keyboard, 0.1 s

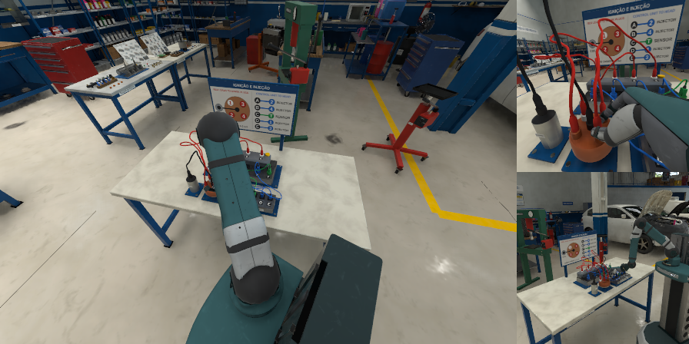R -219 715 607, -65 68 34, 37 -10 92, 1, tips 16 36 124, 17 59 126, 7 45 63. Base. Head -57 46. Camera 1627, 0 71 70, 100 0 0

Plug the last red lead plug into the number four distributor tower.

> f2 x1
